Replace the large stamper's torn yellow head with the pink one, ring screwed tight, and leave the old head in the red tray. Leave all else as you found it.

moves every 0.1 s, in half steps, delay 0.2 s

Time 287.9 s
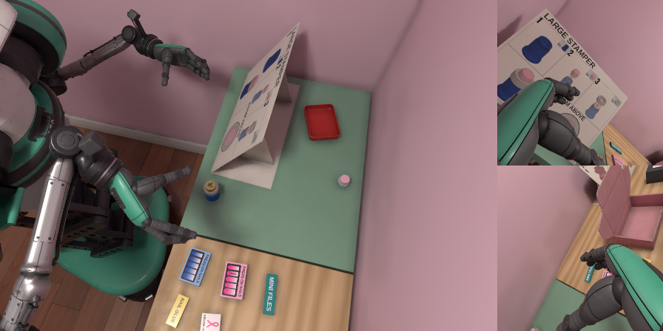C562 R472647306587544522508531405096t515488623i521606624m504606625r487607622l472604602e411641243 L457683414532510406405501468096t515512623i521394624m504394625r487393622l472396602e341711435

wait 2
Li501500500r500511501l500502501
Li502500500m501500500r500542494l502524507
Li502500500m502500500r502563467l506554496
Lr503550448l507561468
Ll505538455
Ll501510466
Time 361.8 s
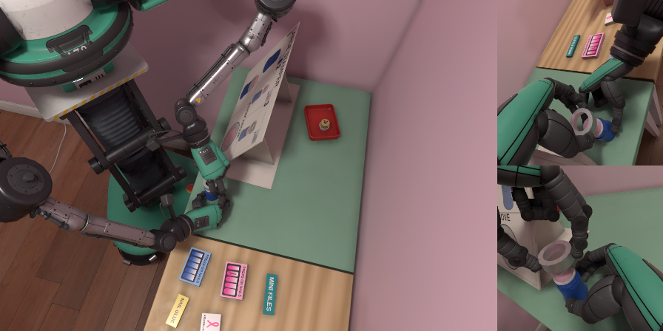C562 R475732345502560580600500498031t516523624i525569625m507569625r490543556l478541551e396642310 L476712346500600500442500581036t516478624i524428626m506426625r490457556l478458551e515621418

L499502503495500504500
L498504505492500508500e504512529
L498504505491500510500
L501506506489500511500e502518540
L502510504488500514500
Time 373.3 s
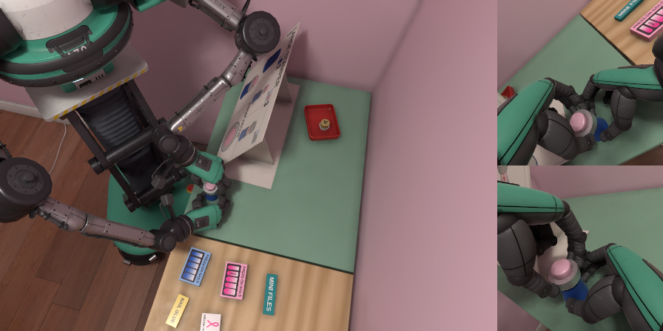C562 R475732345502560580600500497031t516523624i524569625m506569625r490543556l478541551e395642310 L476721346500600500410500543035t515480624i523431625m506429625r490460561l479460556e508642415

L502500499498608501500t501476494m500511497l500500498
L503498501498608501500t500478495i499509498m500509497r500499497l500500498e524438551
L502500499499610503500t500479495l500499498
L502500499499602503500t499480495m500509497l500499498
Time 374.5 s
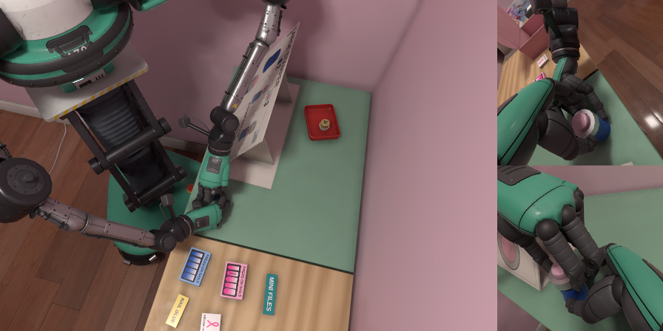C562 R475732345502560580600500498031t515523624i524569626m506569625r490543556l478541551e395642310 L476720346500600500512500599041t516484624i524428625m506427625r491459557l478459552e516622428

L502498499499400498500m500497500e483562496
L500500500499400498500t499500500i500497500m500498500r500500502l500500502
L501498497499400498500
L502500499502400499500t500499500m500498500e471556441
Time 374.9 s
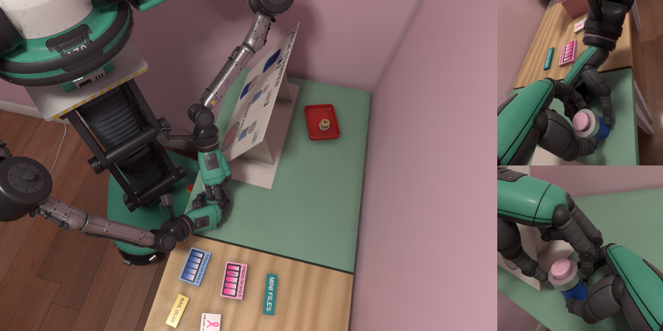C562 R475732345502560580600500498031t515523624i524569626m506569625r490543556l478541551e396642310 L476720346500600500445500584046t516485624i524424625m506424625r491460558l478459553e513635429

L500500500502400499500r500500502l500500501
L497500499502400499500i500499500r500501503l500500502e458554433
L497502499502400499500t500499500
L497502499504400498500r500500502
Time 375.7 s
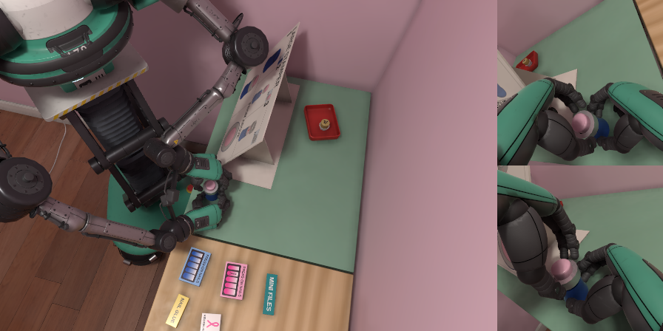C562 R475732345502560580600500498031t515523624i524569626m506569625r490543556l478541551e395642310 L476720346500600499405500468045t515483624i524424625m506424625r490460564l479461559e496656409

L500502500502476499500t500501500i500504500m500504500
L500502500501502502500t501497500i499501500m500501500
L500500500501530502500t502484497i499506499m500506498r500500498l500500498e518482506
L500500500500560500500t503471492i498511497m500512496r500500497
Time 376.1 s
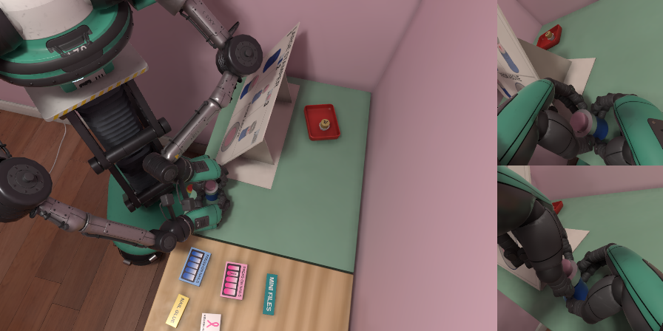C562 R475732345502560580600500498031t515523624i524569626m506569625r490543556l478541551e396642310 L476721346500600500411500454038t515481624i524429625m506427625r490460566l479461560e495655405

L502500499500586500500t502468490i499515496m500515495l501500497
Rt502526492 L503500501498602501500t501469490i499516496m500516495r500500497e551450539
L503500501498608501500t501471491m499515495r500500497l501499497
L503500501498610501500t501472492i498513497m499513496
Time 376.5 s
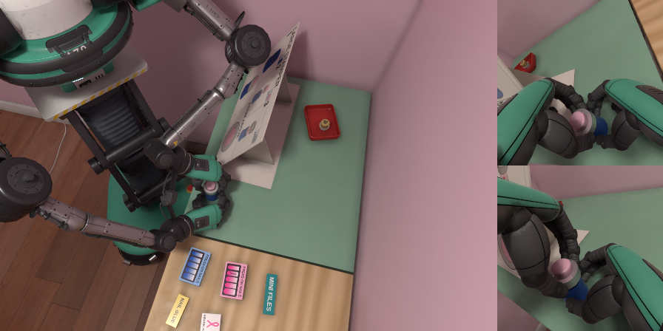C562 R475732345502560580600500497031t516523624i524569626m506569625r490543556l478541551e396642310 L476721346500600500401500515035t516479624i524430625m507428625r490460562l479461557e503648410

L502500499498610501500t500473492i498511497m499512496r500500497l500500498e544440564
L503500501498610501500t500476493i498510498m500510497l500500498
L503500501498610501500t500478494i499509498m500509497r500499497l500500498e530438561
L503500501498612501500t499479495m500509498l500499498
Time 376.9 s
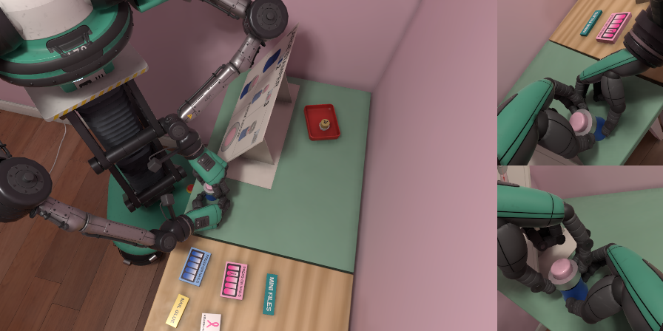C562 R475732345502560580600500497031t516523624i524569626m506569625r490543556l478541551e396642310 L476721346500600501433499574035t516479624i524430625m506428625r490460559l479460554e512636422

L504500498498612501500t499480495i499509498m500508498r500499498l500499498e520432526
L504500498496602502500r500499498
L504500498497586503500t499481495i499508498l500499499e507446482
L505498496499560503500t499489498i499505499m500505499r500499500e502460475
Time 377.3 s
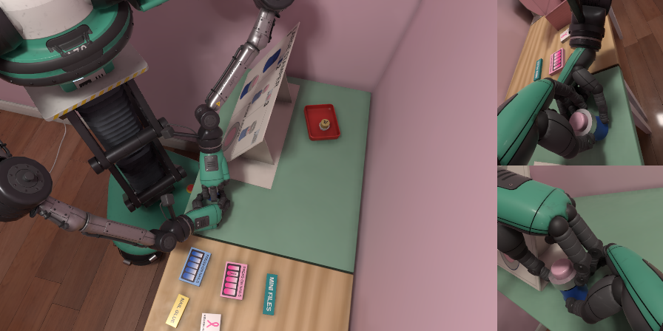C562 R475732345502560580600500497031t516523624i524569626m506569625r490543556l478541551e396642310 L476721346500600500512500599035t516479624i524430625m506428625r490458556l478459552e516623427

L505498496498528501500t500499500i500501500m500501500r500500501l500500501
Rt501527492i497483495 Lt500501500i500499500m500499500r500501501
L504500498500498500500t500501500i500499500m500498500
Lt499501500i500498500m500498500
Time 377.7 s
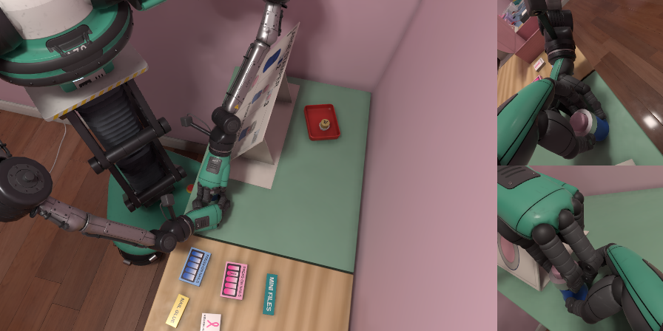C562 R475732345502560580600500497031t516523624i524569626m506569625r490543556l478541551e396642311 L476721346500600500531500595039t517481624i524428625m506427625r490459557l478459552e516618425

Lt499502500i500498500m500497500
Lt499504500i500495500m500497500r500500502l500500502
Lt499503500r500501504
L499500498500498500500t499501500l501502503
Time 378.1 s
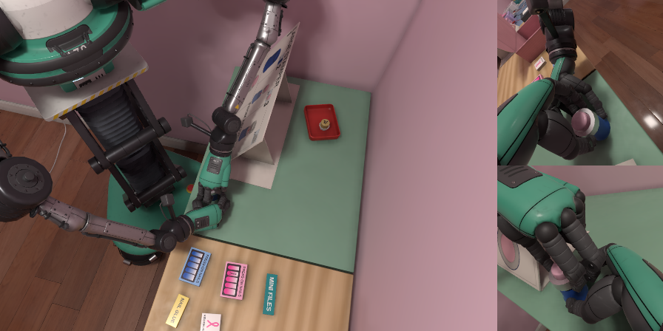C562 R475732345502560580600500498031t516523624i523569626m506568625r490543556l478541551e396642310 L476721346500600500530500595044t516484624i524425625m506424625r490459558l478459553e516618425

L500498500500486500500t499499500l501501503
L501496502500470500500r500500502l500500503
L499496503502440499500r500500502l500500502e493558544
L501498502502410499500r500500502l500500502e486570528
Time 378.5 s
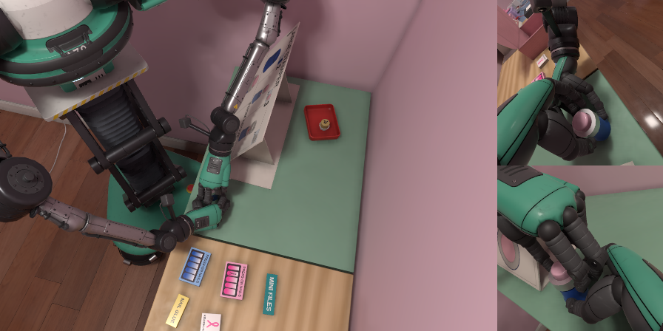C562 R475732345502560580600500498031t515523624i523569626m506569625r490543556l478541551e396642310 L476721346500600500520500598047t515484624i524423625m506423625r490460562l478460557e516622428

L502498499499394498500r500500502
L501496497499390498500r500500502e479562470
L501498497501390497500m500499500r500500502l501501501
L502500499501390497500e467560433
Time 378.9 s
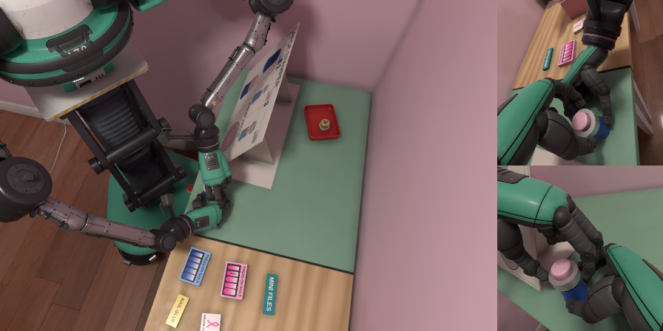C562 R475732345502560580600500498031t515523624i523569625m506568625r490543556l478541551e396642310 L476720346499600500452499588046t515484624i524422625m507425625r490460564l478460558e513636430

L498502501502392499500
L499502498501392497500e453560431
L499502498504390498500
L497502499504396498500i500503500m500503500
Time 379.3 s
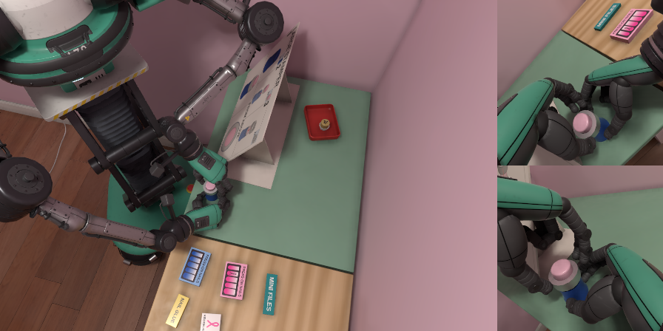C562 R475732345502560580600500498031t515523624i523569625m506568625r490543556l478541551e396642310 L477720346499600499404500528047t515485625i524423625m506422625r490460566l479461559e505648417

Rt501528491i499484495 L497504499502420499500i500505500m500505500e457538460
L497506499502446499500i500505500m500505500
L499504498502470499500i500505500m500505500
Lt501498500i500501500m500501500
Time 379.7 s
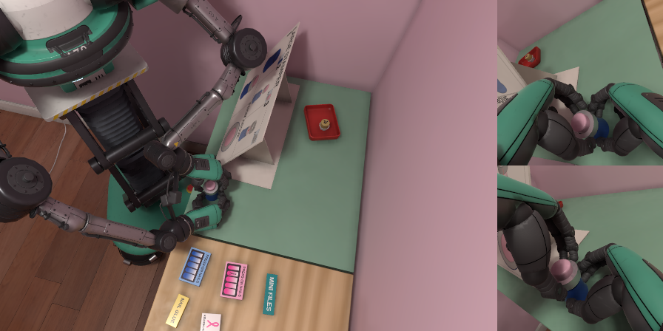C562 R475732345502560580600500498031t515523624i524569625m506569625r490543556l478541551e396642310 L476721347500600500406500467042t515484625i524428625m506427625r490460566l479461559e496656409

L500500500500518500500t501488498i499504499m500504498r500499499l500500499
L500500500500548500500t502476495i499509498m500510497r500500497l500500497
L500500500500580500500t503467490i498515496m499515494e543462530
L502498499498602501500t502469491r500500497l501500497
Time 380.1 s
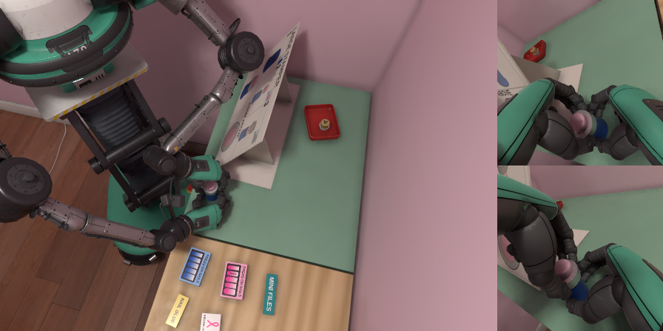C562 R475732345502560580600500498031t515523624i525569625m506569625r490543556l478541551e396642310 L476721346500600500402500480036t516481624i524431625m506429625r490460564l479461558e497656410

L503498501498612501500t501469491m500516495r500500497l501499498e557438558
L503498501498614501500t501470491m500515495r500500497l501499498
L503498501498616501500t500472492i499512497m500514496r500500497l500500498
L503500501498616501500t499475493i499510497m500512496r500500497l500500498e538434569
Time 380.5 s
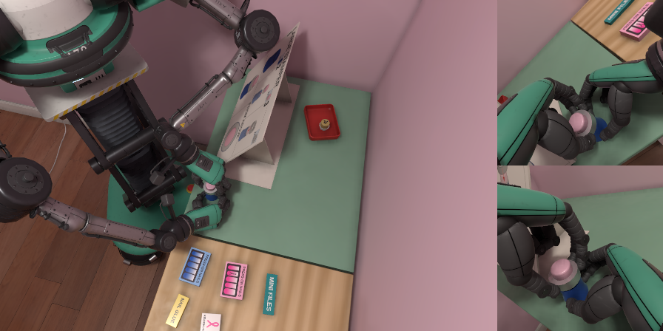C562 R475732345502560580600500497031t515523624i525569625m506569625r490543556l478541551e396642310 L476721346500600500415500553034t516480624i523432625m506430625r491460561l479460555e508644420

L503500501498616501500t499477494i499509498m500511497l500500498
L504500500498612501500t498479495i499508498m500509497r499499498l500499498e524432536
L504498500496596502500t498480495i499507498
L506498499496574502500t498486497i499505499m500507498r500499499
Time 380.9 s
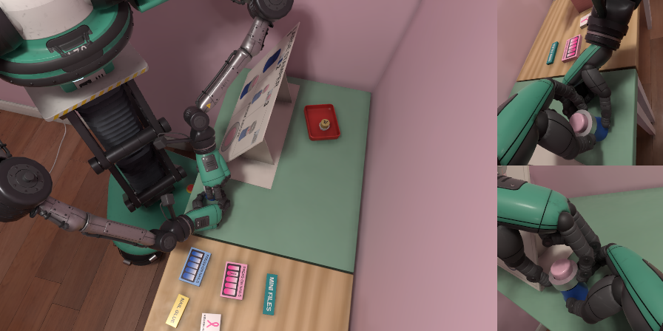C562 R475732345502560580600500497031t515523624i525569625m506569625r490543556l478541551e396642310 L476721346500600501481499598035t517480624i524432625m506430625r490460558l479460552e514631431

L506498498498542501500t499495499i500502499m500503499r501500500
L506498498500512500500t500501500i500501500m500501500r501501501l500501501
L504496498500490500500t500501500i500499500m500499500r500501501
L504494498500472500500t499501500i500498500m500498500
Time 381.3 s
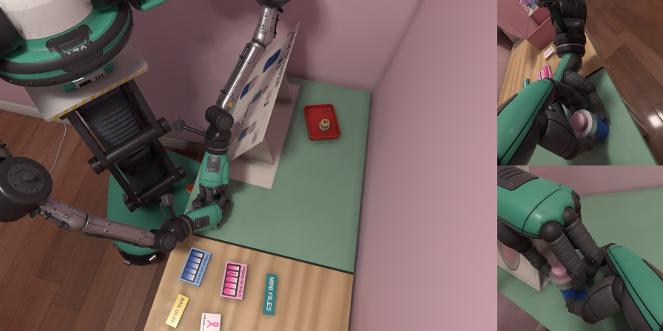C562 R475732345502560580600500497031t516523624i525570625m506569625r490543556l478541551e396642310 L476721346500600501513499599038t518482624i525430625m506429625r491460558l479460552e516624430

L503496501500444500500t499501500m500497500e491538515
L500498500500416500500t499504500i499495500m500495500r500500501l501500501
L499498498500402500500t499503500i499494500r500500502l501501502e482556479
L499498498502400499500t499500500m500497500r499499505l500501505
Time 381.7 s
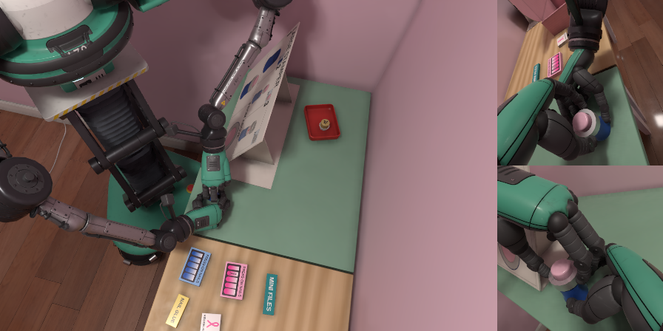C562 R475732345502560580600500497031t515523624i525569625m506569625r490543556l478541551e396642310 L476720346499600500468500595045t517485624i524426625m506425625r491460559l479460553e514632432

L504498498501400497500t499498500m499497500r500500505e474554444
L503502501501398497500t499498500m499496500r500500503l500500503
L498502501502400499500m500498500r500500502l501500502e461556434
Rt503527491i497483495 L497502499504400498500r500500502
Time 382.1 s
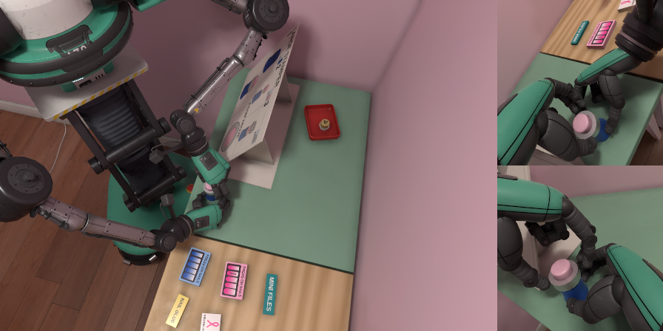C562 R475732345502560580600500498031t515523624i525569625m506569625r490543556l478541551e396642310 L477720346500600499418500557048t515485624i524422625m506422625r490460564l478461558e509643423

L499502498504400498500
L497502499502404499500i500502500m500503500l500500501e449548452
L498504501502424499500i500504500m500505500
L498506501502448499500m500505500
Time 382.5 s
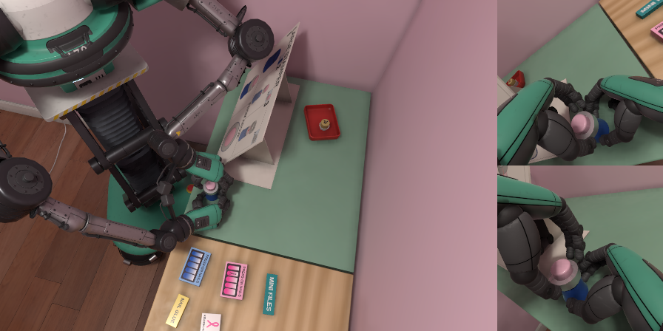C562 R475732345502560580600500498031t515523624i524569625m506569625r490543556l478541551e396642310 L477720346500600499401500490047t515485624i524423625m506422625r491460565l479461559e499654412

L498506501503472501500i500504500m500505500
Li500504500m500505500
L500500500500518500500i500504500
L500500500500548500500t500499500i500499500m500501500
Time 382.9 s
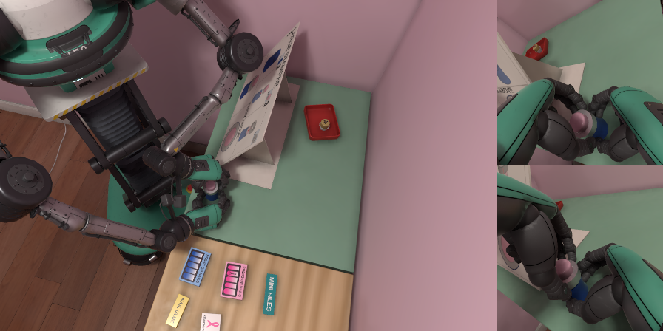C562 R475732345502560580600500498031t515523624i524569625m506569625r490543556l478541551e396642310 L476721347500600500406500466041t515484624i524429625m506428626r490460565l479461560e495657408

L499500498498578501500t500491499i500502500m500504499r500499500l500500499e543460530
Rt503529491m500487495 L501500497498600501500t501481497i499506499m500508497r500500498l500500498
L500500500498612501500t502474493i499511497m500513495r500500497l501500497
L501500502500614500500t501472493i499511497m500514495e552438565
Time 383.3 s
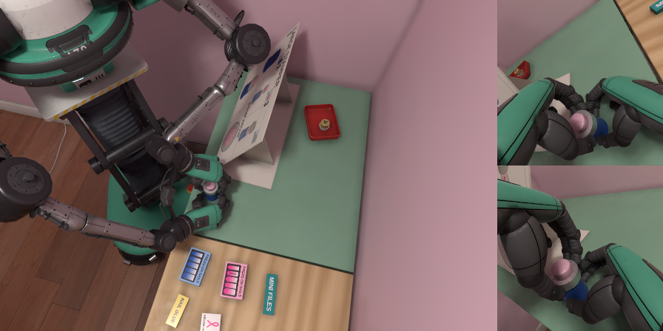C562 R475732345502560580600500498031t516523624i524569625m507569625r490543556l478541551e396642310 L476721346500600500403500525036t516481624i523431625m506429625r491460564l479461558e502650414

L503498501498614501500t501471492i499512497m500514495r500500497l501499497
L503498501498614501500t500471492i498513497m499516495r500500497e539432566
L503498501498614501500t500472492i498512497m499515495l500500498
L502500499498612501500t499474494i498511498m500513496r499500497l500500498
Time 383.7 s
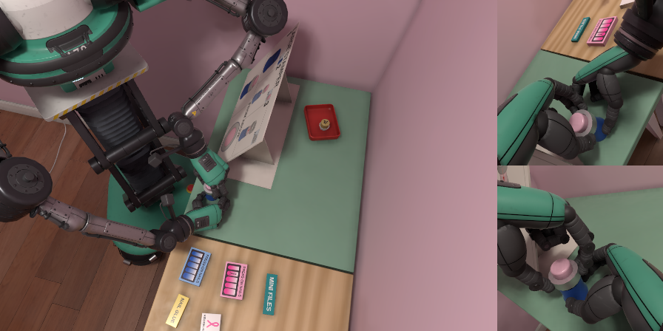C562 R475732345502560580600500497031t517523624i524569625m507569625r490543556l478541551e396642310 L476721346500600501444500583034t517480624i524431625m506430625r491460561l479460555e512638427

L504500498497596503500t499477494i499509498l500500498e518438512
Rt501528491 L506498499497572503500t499483496i499507498m500509497r500500498
L506498498498540501500t500494499i500502499m500503499r500500501l500500501
L506500498500512500500t500501500i500500499m499500500
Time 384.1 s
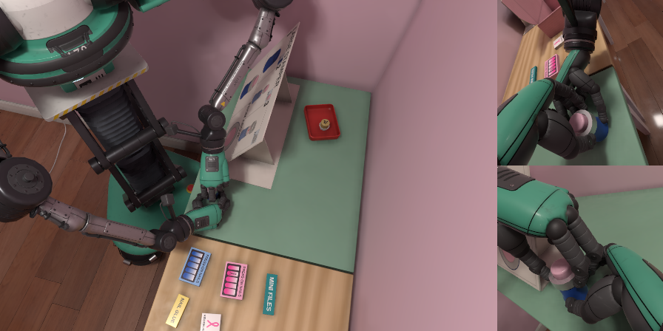C562 R475732345502560580600500497031t517523624i524569625m507568625r490543556l478541551e396642310 L476721346500600500509500600035t517480624i524431625m506430626r490460558l479460553e515626430

Lt499501500i500499500m500499500r500500502
Lt499501500i500499500m500498500
Lt499502500i499498500m500498500
Lt499504500i499495500m500494500r500500501l501500501
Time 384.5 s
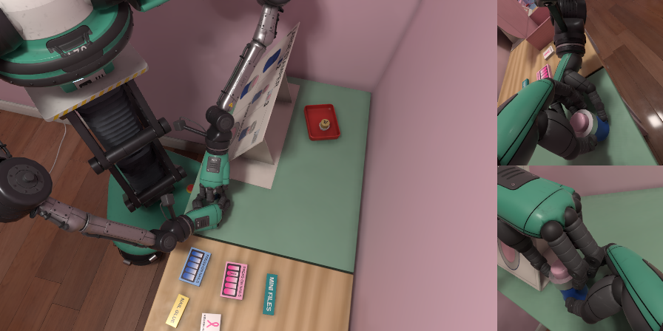C562 R475732345502560580600500497031t516523624i524569625m507569625r490543556l478541551e396642310 L476721346500600500514500599040t518483624i524429625m506428626r490460560l479460554e516624430

Lt498503500i500494501r500500502l500500502
Lt498501500
L500498500500492500500t498498500i500498500r500500502l500500502
L500496500500480500500m501500500r500500502
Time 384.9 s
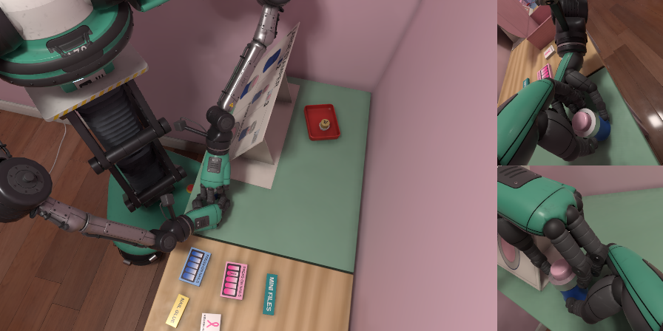C562 R475732345502560580600500498031t516523624i524569625m507569625r490543556l478541551e395642310 L477721346500600500514500599048t516486624i524423626m505423626r490460562l478461556e516624430

L499496503500458500500r500500502l500500502
L499496503500428500500r500500502e489546509
L501498502502408499500l500500502
L499498498501402497500r500499501
